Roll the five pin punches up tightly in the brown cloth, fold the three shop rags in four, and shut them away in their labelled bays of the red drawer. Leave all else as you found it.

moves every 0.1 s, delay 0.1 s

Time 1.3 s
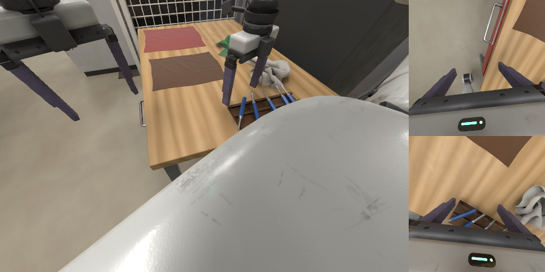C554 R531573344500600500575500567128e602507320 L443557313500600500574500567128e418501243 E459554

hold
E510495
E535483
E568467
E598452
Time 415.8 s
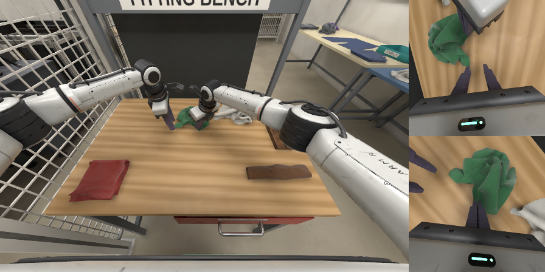C549 R493627376478594527577500564002e556552301 L464612365508598519515517403039e411545294 E500549

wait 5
R501497497
R502492495
R502488495
R503487494
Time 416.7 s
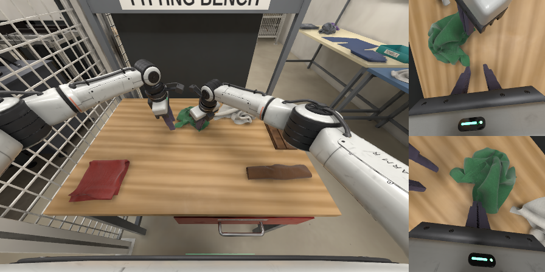C549 R494626374478594527577500564002e559551301 L464612365508598519515517403039e411545294 E500549

R505484489499502500500
R507481483497503499500
R508479480497503498500
R508479480497504498500
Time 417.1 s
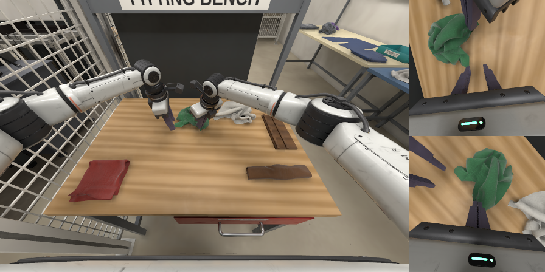C549 R496619370480594526579500562002e566548302 L464612365508598519515517403039e411545294 E500549

R508479480497504498500
R508479480497504499500e514486500
R508480479497504499500e513484500
R508480479497504498500
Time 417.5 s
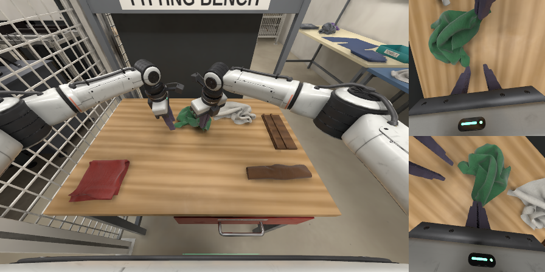C549 R500609361483596524582500557002e573542302 L464612365508598519515517403039e411545294 E500549

R508479480497504498500
R508479480497504498500
R507485476496505498500
R506491472495506498500
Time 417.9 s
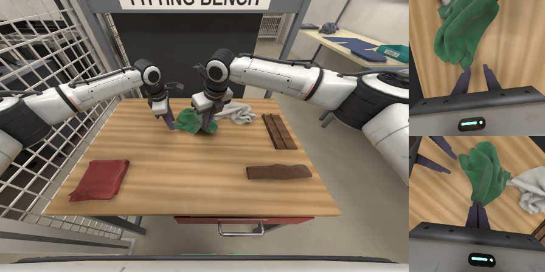C549 R503600352487597522586500552002e578536302 L464612365508598519515517403039e411545294 E500549

R506494470495505498500
R506494469495505498500
R507494469495506498500
R507494470496506498500
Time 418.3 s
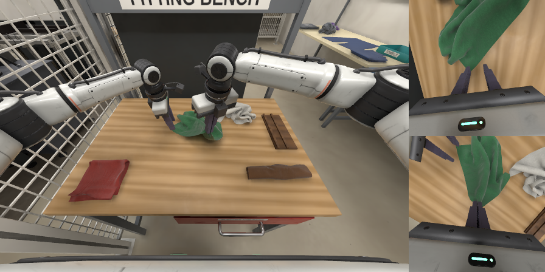C549 R506596339491598516590501544002e582534301 L464612365508598519515517403039e411545294 E500549

R506493470495505498500e506492498
R505494471495505498500
R504497482
R501499495499501499500
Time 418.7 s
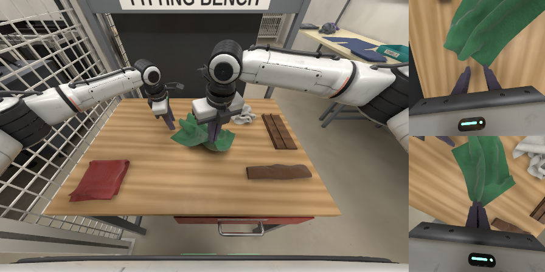C549 R509593326496599511593500537002e585532300 L464612365508598519515517403039e411545294 E500549

R500500500
hold
hold
hold
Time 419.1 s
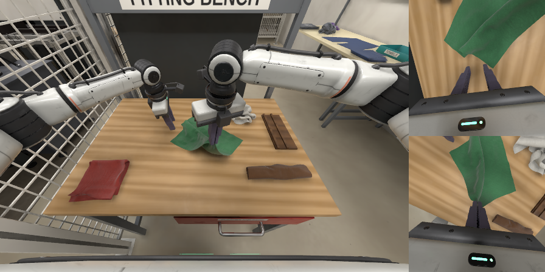C549 R510593324497599510593500536002e585532300 L464612365508598519515517403039e411545294 E500549

hold
hold
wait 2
L501503497499506503500
L501507493498511505500
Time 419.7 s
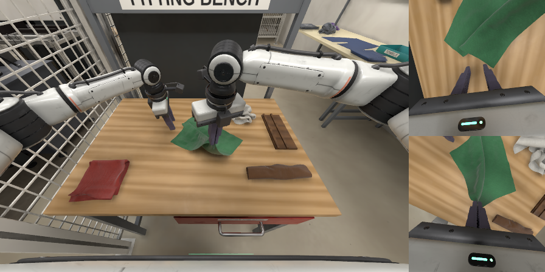C549 R510593324496599510593500536002e585532300 L464612365508598518514517402039e411545294 E500549

L502508492497513506500
L501508491497514506500
L501508492497514506500
L501509492497514506497e509497504
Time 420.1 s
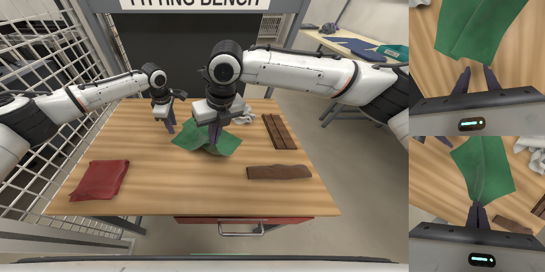C549 R510593324497599510593500536002e585532300 L465616361502599513492513401039e414545295 E500549

L501508492497514506497
L502507492498514506500
L502508491498513506500
L501508492497513506500
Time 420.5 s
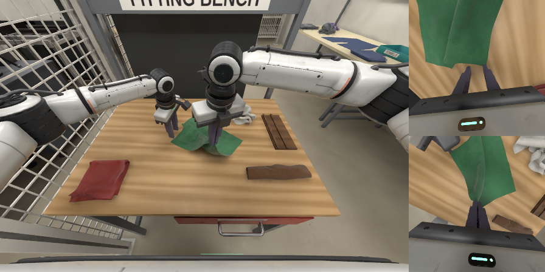C549 R510594324497599510593500536002e585532300 L466620357495599509470507405036e417545297 E500549

L501508493497514506500
L501509493497513506500
L501512495
L500515498500502501500
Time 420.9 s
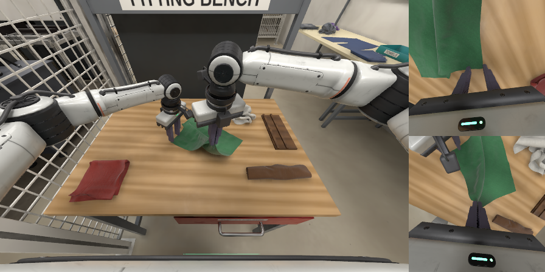C549 R510594324497599510593500536002e585532300 L466624354488599506452500412036e421546298 E500549

L500512500
L500506500
L500503500
L500503500
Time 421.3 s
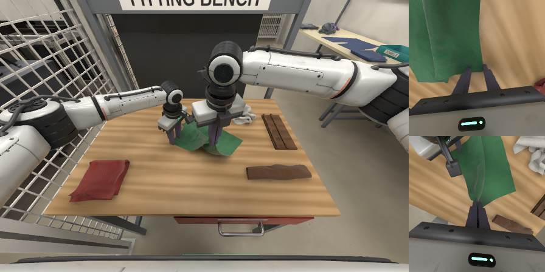C549 R510594324496599510593500536002e585532300 L466628354488599507451500413036e421548298 E500549

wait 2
L500500500
L500499501
L500499502
L501499503
